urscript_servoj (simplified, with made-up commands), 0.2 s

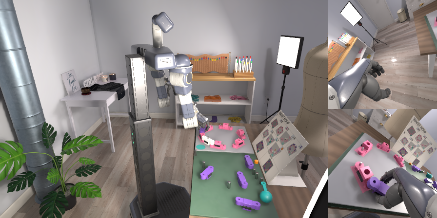R joints -34 18 -34 71 -25 -99 108, 365 32 57, 0 0 -100, 72 -70 0, 31, tips 15 23 124, 24 69 126, 6 69 125, -10 42 56, -22 42 51. L joints 33 13 39 109 26 -103 -59, 303 471 212, 0 0 -100, -100 -8 0, 49, tips 15 -15 124, 21 -79 125, 4 -79 125, -12 -79 122, -28 -81 109. Torso joints 692. Base. Camera -400 -1278 849, 31 87 -38, 94 -35 -4
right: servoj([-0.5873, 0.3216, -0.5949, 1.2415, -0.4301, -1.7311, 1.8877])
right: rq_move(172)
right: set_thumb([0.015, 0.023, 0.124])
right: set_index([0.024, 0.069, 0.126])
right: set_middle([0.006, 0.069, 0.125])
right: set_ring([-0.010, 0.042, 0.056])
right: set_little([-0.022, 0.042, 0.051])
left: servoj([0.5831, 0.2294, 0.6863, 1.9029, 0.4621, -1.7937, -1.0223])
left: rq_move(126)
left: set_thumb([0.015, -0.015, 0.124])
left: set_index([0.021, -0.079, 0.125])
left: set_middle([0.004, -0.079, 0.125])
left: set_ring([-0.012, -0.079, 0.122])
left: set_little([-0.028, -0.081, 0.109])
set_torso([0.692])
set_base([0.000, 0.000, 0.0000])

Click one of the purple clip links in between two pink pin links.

right: servoj([-0.5878, 0.3212, -0.5942, 1.2329, -0.4301, -1.7220, 1.8910])
right: rq_move(211)
right: set_thumb([0.017, 0.049, 0.116])
right: set_index([0.022, 0.055, 0.122])
right: set_middle([0.006, 0.056, 0.121])
right: set_ring([-0.010, 0.042, 0.057])
left: rq_move(125)
left: set_index([0.021, -0.079, 0.126])
left: set_middle([0.004, -0.078, 0.125])
left: set_little([-0.027, -0.081, 0.109])
set_base([0.000, 0.000, 0.0001])
